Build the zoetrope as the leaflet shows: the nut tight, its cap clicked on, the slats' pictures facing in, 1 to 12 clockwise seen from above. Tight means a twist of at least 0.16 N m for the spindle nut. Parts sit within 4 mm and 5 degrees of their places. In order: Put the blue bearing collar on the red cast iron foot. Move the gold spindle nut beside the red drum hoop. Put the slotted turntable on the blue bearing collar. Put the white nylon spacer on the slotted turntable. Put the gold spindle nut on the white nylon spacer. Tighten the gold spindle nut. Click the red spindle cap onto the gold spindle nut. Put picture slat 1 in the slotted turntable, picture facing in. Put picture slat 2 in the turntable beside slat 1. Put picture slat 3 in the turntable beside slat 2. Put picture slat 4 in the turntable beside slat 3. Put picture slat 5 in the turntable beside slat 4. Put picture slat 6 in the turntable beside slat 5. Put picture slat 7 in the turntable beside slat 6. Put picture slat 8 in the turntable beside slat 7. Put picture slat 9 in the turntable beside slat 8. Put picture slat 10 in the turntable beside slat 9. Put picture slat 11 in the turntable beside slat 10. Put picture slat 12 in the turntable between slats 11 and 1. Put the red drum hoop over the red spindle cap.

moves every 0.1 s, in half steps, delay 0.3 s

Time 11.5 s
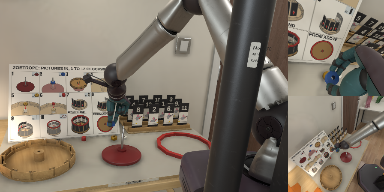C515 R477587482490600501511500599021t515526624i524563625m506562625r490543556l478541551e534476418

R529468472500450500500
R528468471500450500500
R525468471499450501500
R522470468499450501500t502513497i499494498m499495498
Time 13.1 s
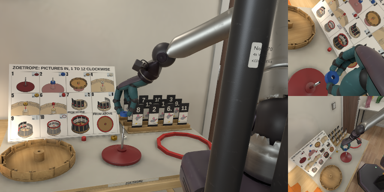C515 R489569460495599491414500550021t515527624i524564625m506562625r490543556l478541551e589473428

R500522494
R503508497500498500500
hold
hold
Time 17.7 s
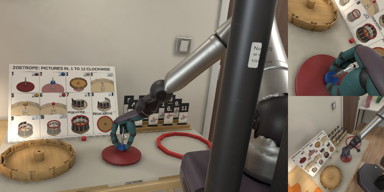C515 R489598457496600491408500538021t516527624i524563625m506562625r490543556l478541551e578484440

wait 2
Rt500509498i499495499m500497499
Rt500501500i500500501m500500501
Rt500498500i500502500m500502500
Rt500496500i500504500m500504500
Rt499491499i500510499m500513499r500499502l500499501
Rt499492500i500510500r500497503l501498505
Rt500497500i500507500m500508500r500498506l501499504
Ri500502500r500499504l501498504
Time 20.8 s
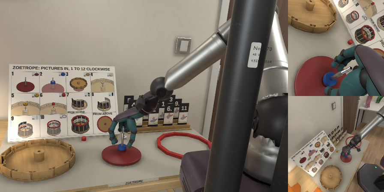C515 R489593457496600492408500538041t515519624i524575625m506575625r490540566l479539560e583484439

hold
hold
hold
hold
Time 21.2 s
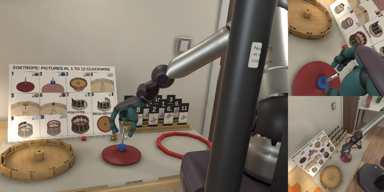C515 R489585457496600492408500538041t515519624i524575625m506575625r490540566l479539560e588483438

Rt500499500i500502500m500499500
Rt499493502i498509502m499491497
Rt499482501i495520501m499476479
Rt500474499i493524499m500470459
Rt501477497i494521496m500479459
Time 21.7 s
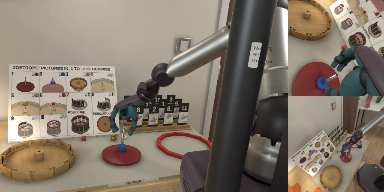C515 R489585457496600492408500538042t515518624i524576625m506574625r490540566l479539560e588483438

Ri496512497m501494472
Rm501500489
Rm500500495
hold
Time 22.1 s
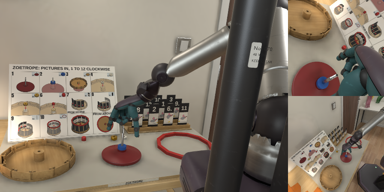C515 R489585457496600492408500538066t515492624i517603625m506543582r490540566l479539560e588483438

R503492500t499518502i499488502
R503480506
R508482528501502499500t500515501i500487501
R516500563503506497500t500511500i500489500
R515522594506508497500t500512500i500489500
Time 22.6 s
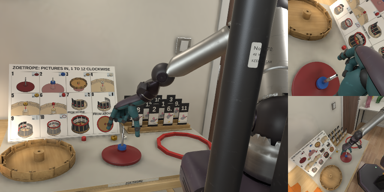C515 R489584458496600492408500538059t515497624i515599625m506543574r490540566l479539560e588483438

R505538612507510496500t500513500i500489500
R479542611509510497500i500489500
R451544602510510496500t500502500i500490500
R436538583509508497500t500501500i500495500e420544538
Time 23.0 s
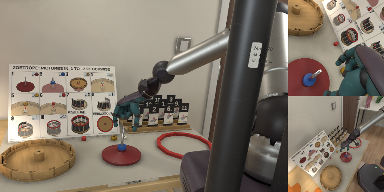C515 R491585468497600493409500541035t515514625i515584626m506543574r490540566l479539560e591486440

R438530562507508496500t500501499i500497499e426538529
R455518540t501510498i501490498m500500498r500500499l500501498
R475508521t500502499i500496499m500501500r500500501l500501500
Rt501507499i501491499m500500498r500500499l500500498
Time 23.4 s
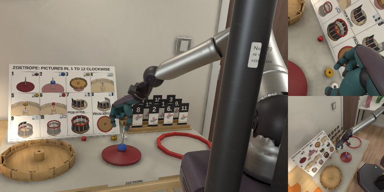C515 R483592485499600497411500546025t515519625i515574626m506543574r490540566l479539560e582495447

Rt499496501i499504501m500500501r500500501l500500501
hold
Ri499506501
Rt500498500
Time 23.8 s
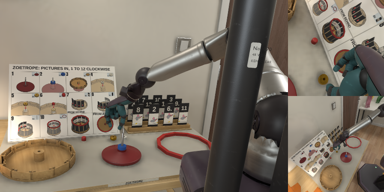C515 R479594489500600499412501547015t516525623i516567624m506543573r490540565l479539559e576498450

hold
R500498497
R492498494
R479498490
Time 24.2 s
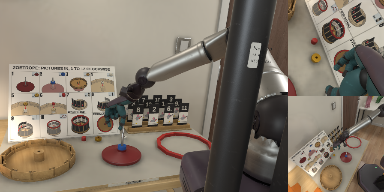C515 R479594489500600499412500547022t515521624i515573625m506543574r490540566l478539560e575498450

R459498484503502500500
R445496478
R441496476
R451496481501502501500
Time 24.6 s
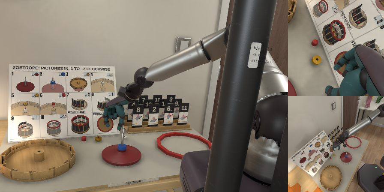C515 R476594489500600499412500547022t515521624i515573625m506543574r490540566l478539560e574498449

R469496488
R485498493
hold
hold
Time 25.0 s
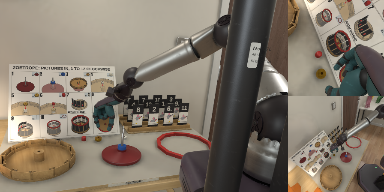C515 R467594485500600500413500548022t515521624i515573625m506543574r490540566l478539560e565496448

hold
R497512497
R492526494
R489542494500498500500
R489550494
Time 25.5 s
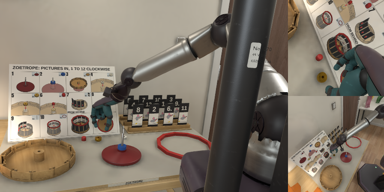C515 R466594485500600500413500549022t515521624i515573625m506543574r490540566l478539560e563496448

R493550496
R496544496e480524508
R500526497
hold
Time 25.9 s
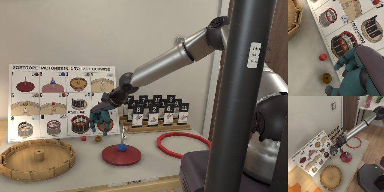C515 R464600485500600500412500548022t515521624i515573625m506543574r490540566l478539560e559499448

R501502499
hold
hold
Rt500505500i500495500
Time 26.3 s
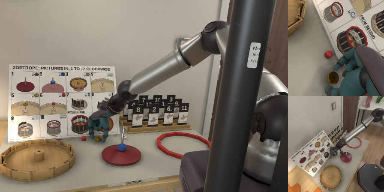C515 R463606484500600500412500548022t515521624i515573625m506543574r490540566l478539560e557501449

hold
Rt500505500i500494500
Rt500504500i500494500
Rt500503500i500494500
Rt500503500i500494500
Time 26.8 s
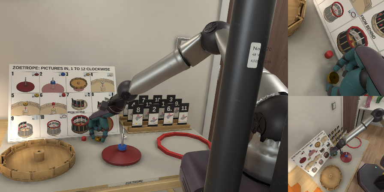C515 R463606484500600500412500548015t515525624i515568626m506543574r490540566l478539560e556502449

Rt500499500i500498499
Rt500505499i501493498m500500499r500500499l500500499
Rt501511497i502489496m500500497r500500497l500500497
Rt501516496i502486496l501500497
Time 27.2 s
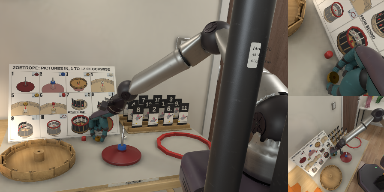C515 R463606484500600500412500548012t515527624i515565626m506543574r490540566l478539560e556502449

Ri502487496m500500497r500500497
Rm500500497r500500497l501501498
Rt502514496m500500497l501501498
Rm500500497r500500497l500500498
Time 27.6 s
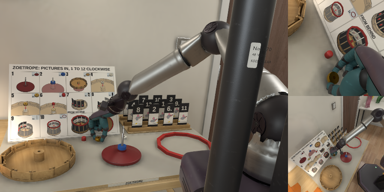C515 R463606484500600500412500548010t515528624i516563625m506543571r490540563l479539557e556502449

Rm500500497r500500497l500500498
hold
R503494497m500500497r500501497l500501498
R503480497
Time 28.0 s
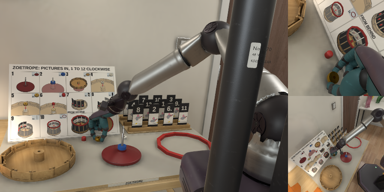C515 R463606484500600500412500548010t515528624i516563625m506544567r490540560l479540554e556502449

R507462499
R535454508501504499500m500501498r499501499l500501498
R570458516501508499500
R603472526500512500500
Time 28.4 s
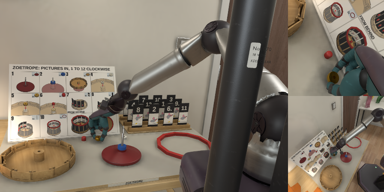C515 R463604484500600500412500548010t515528624i516563625m506544564r490541557l479541552e557501449

R620490530500512500500r500502499e584476495
R625502532500512500500
R625506532500514500500
R624508531500514500500
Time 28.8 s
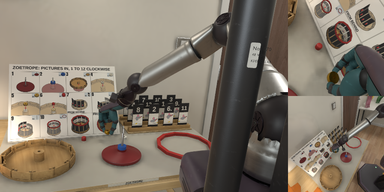C515 R477598488500600501415500553010t515528624i516563625m506545563r490542556l478542551e567494447

R615510528500512500500
R587514522500510500500
R556520513
R527526505
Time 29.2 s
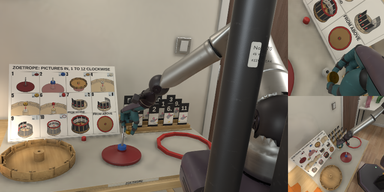C515 R497600494500600501419499559010t515528624i516563625m506545563r490543556l478542550e580491445

R511528500
R504520499
R501510499
hold
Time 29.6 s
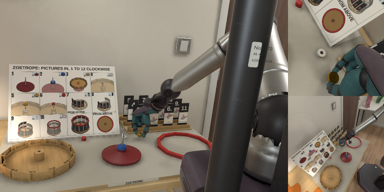C515 R504603495500600501421499561010t515528624i516563625m506545563r490543556l478542550e583492445

hold
hold
Rt501507498i501493498
Rt500501500i500499500
Rt500498500i500502500
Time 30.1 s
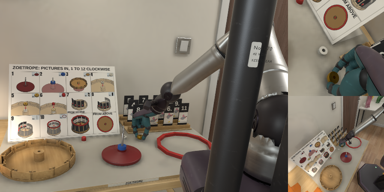C515 R504605496500600501421500561011t515528624i516563625m506545563r490543556l478542550e582493446

Rt500496500i500504500
Rt500493500i500508500m500500502r500499502l500499501
Rt500493500i500508500m500499506r500498505l501498505
Rt500497500r500499504l500499504
Ri499502500m500500506r500498506l501498504
Rm500500506r500499505l500499504
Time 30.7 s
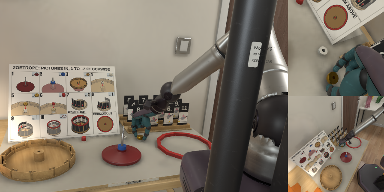C515 R504605496500600501421500561020t515522624i516570626m506544564r490543557l478541551e582493446

Rl501499504
Rm500500502r500500502
Rm500500501r500500502l500500502
Rm500500501l500500501
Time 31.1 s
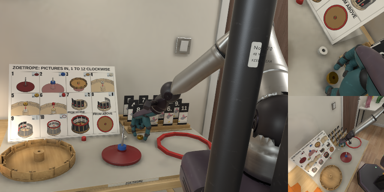C515 R504605496500600501421500561023t515521624i515573626m506544572r490540564l478539557e582493446

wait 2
R503490497
R503480497
R501470499
R501470499
R500478497
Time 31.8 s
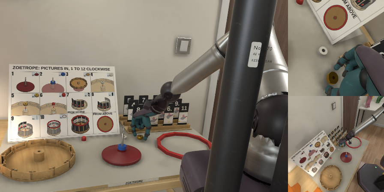C515 R504605495500600501421500561023t515521624i515574626m506543574r490541566l479539559e582492446

hold
hold
hold
hold
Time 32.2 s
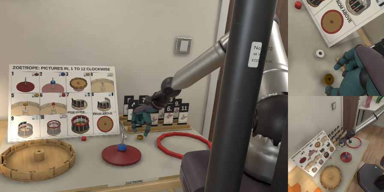C515 R504601495500600501421500561023t515521624i515574626m506543574r490541566l479539559e584491445

Rt500497501i501504501m500500505
Rt500487502i502514502m499504521
Rt500476501i505523501m498525543
Rt500472498i506526498m499549544
Rt500480497i506518497m501557528
Ri504509497m502537508
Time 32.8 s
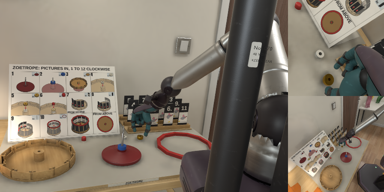C515 R504600495500600501421500561029t515516625i516579627m506543581r490541566l479539559e585491445

Rt500496499m501519500
hold
R501496499t500505501i501493501m500493500
R497482494500498500500t500512501i500483501m500488500
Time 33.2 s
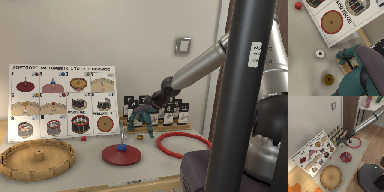C515 R504600495500600501421500561096t515489623i522604625m506599626r490541566l479539559e585491445

R488470487500496500500t500513501m500488500
R457470467500486500500t500512500i500487500m500488500e504506502
R425478445500476500500t500512500i500487500m500488500
R401486428500470500500t500512500i500488500m500488500
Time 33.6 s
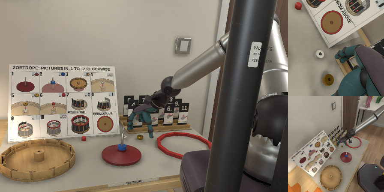C515 R504600495500600501421500561089t515494624i524597625m506597625r490541566l479539559e585491444

R391488421500466500500t500512500i500495500m500490500
R387490420500466500500t500504500i500497500m500495500
R389490418499464501500t500503500m500497500
R387490417499464501500t500499500i500499500e447540526
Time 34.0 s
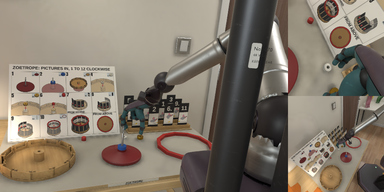C515 R494596488500600501415500552057t515509624i523579625m506583625r490541566l479539559e583492445

R389490418499464501500t500505500i500498500m500497500r500500499l500500499e443544524
R389488418500466500500t500503500i500499500m500499500r500499500l501500500e434544521
R389490418500466500500t500505500i500498500m500498500r500500499
R389490418500466500500t500500499i500501500m500501500r500500501l500500501
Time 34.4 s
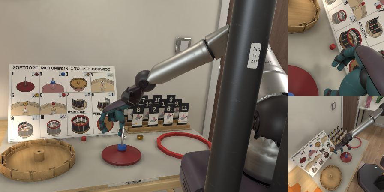C515 R475595475500600500406500534047t515515624i523577625m506577625r490541566l479539559e574496448

R389490418500466500500t500499500
R387488417499464501500
R389488418499464501500
R390490417499464501500e410560495
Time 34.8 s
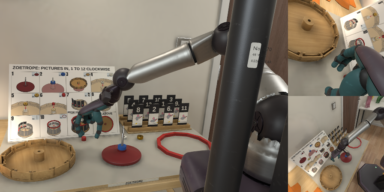C515 R456593462501600500401501514041t515519624i523575625m506575625r490540566l479539559e563503451

R394490421501466501500e405558488
R410492432501472501500
R430494448501480501500
R461496468500488500500
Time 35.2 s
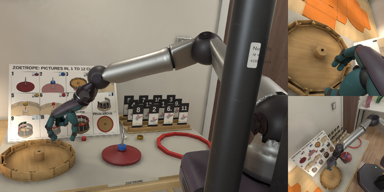C515 R437592449501600499400501494044t515517624i523577625m506576625r490540567l478539560e548511451

R482496484
hold
hold
hold
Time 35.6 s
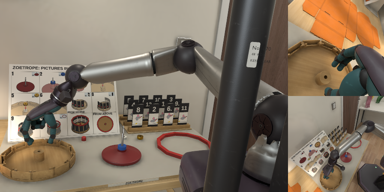C515 R424591439501600500402501480044t515517624i523577625m506576625r490540567l478539560e537518449

R503512497500500503500
R503528497
R503544497
R503550497
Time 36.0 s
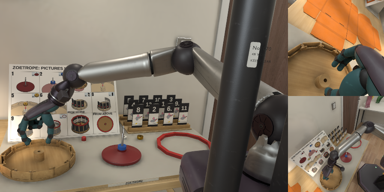C515 R423591439501600500402501479044t515517624i523577625m506576625r490540567l478539560e536518448

R502548496
R503542497
R503528497
hold
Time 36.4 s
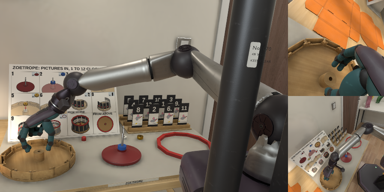C515 R423598439500600500402500479044t515517624i523577625m506576625r490540567l478539560e535521449

hold
hold
Rt500505500i500496500m500495500
R501498499
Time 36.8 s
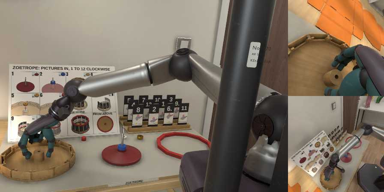C515 R423603438500600500402499479044t515517624i523577625m506576625r490540567l478539560e535524449

Rt500505500i500496500m500495500
Rt500505500i500496500m500495500
Rt500504500i500496500m500495500
Rt500504500i500496500m500495500
Rt500499500i500496500m501495500
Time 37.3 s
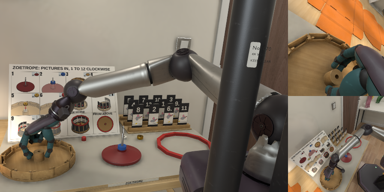C515 R423603438500600500402500479035t515522624i523572625m506571625r490540567l478539560e534524449

Ri500496500m501495500
Ri500496500m501500500
Ri500496500
Ri500496500m499501499
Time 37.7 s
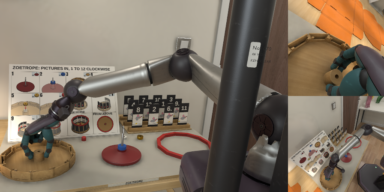C515 R424603438500600500402500479028t515524625i523568625m506566625r490540567l478539560e534524449

Rt500505499i500499500m499497499r500500499
Rt501513497i500496498m499494498r500500497l501501498
Rt501515497i499495498m500493498
Rt501516496i499493497m500492497r500500497l501501497
Rt501518496i499492498m500491497r500500497
Rt501519495i499491498m499490497r500500497l500500498
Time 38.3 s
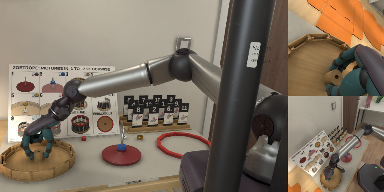C515 R423603438500600500402500479025t515524624i524564625m506565625r490540566l479539559e534524449

Rr500500497l500500498
Rm500490496r500500497l500500498
Rl500501498
Rm500490496r500501497l500501498
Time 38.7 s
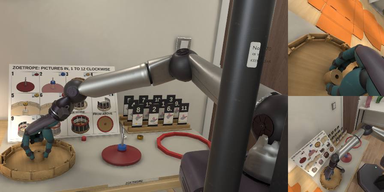C515 R423603438500600500402500479023t515526624i524563625m506564625r490540561l479540556e534524449

R501486499
R503466497t502520494r500501498l500501498e506490500
R506432500e514472500
R513398502501502501500t502522493i498491497m499488495r499501499l500501498e524452499
R531380506500508500500t502525492i498489496m499487494
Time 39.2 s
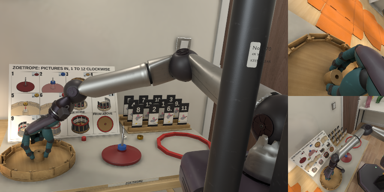C515 R423603438500600500402500479023t515525624i524563625m506564625r490541558l478541553e534524449

R559382513500514500500t502527491i498487496m499486494r500501499
R589402520500522500500r500501499
R611426529500528500500m500486494
R625446532500532500500e613408488
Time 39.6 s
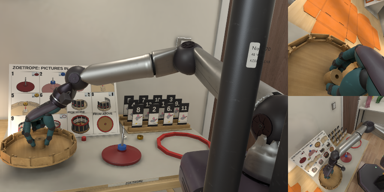C515 R425589439499600500402499481022t516526624i524563625m506564625r490542557l478542551e538517449

R631458535499534499500e615414479
R634462536499534499500e614418469
R634464536500534497500e611420457
R635464534500534497500e609424449
